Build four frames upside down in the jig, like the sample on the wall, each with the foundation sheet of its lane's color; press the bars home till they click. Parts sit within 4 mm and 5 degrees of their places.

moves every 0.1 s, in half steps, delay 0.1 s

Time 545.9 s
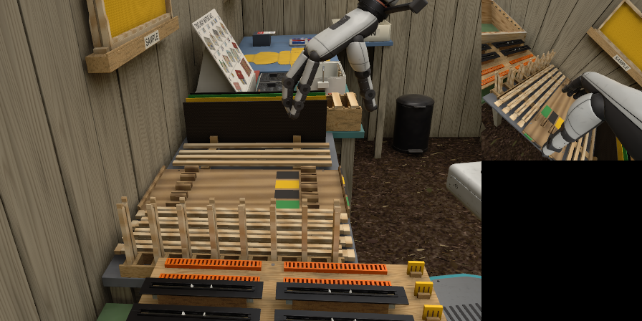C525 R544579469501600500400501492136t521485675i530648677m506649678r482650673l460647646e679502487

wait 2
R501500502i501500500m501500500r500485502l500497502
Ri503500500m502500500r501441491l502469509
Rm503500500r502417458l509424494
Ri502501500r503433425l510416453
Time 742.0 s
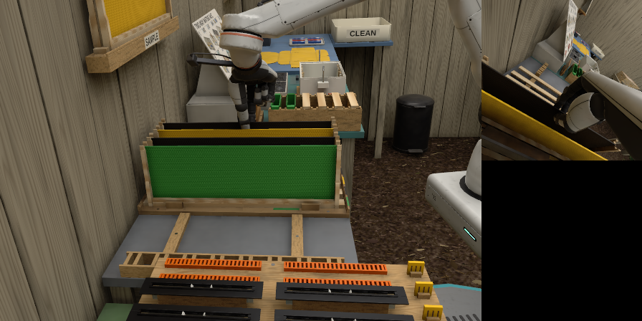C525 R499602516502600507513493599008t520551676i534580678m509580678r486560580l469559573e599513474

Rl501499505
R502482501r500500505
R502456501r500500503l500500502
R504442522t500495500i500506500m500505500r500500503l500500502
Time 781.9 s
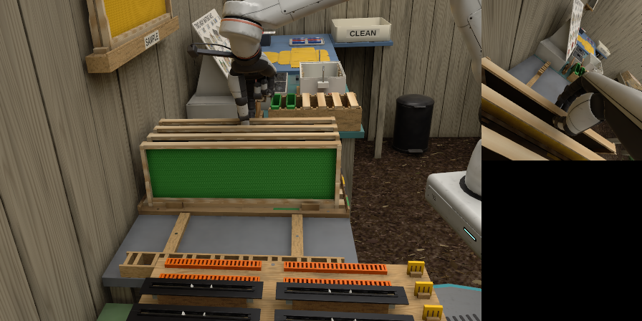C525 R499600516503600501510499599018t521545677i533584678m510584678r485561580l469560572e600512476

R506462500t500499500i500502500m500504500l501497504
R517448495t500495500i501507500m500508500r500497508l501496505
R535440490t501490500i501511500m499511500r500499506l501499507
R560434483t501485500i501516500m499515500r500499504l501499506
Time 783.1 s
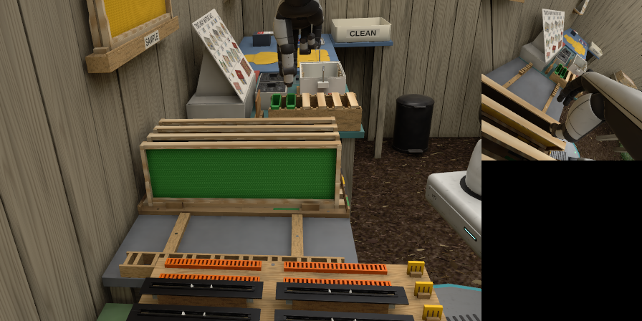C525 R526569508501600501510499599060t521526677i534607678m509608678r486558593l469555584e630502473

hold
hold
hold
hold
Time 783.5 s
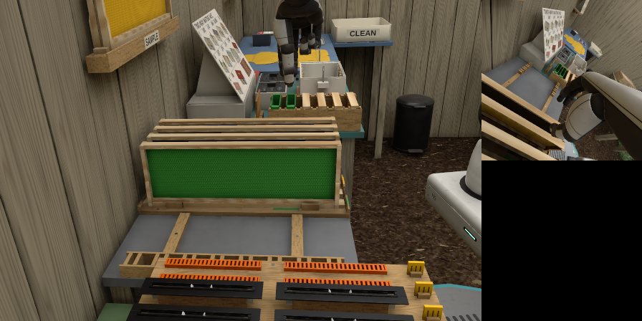C525 R526569508502600501510499599060t521526677i534607678m509608678r486557594l469555584e630502473

hold
hold
hold
hold
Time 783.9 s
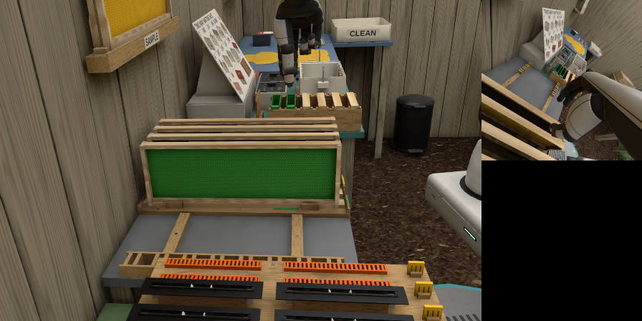C525 R526569508502600501510499599060t521526677i534607678m509608678r486557594l469555584e630502473

hold
hold
hold
hold
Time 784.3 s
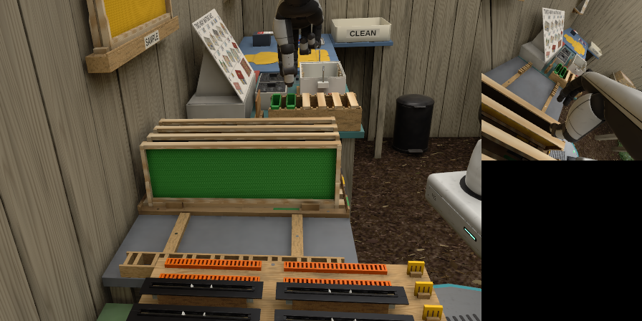C525 R526569508502600501510499599060t521526677i534607678m509608678r486557594l469555584e630502473

done
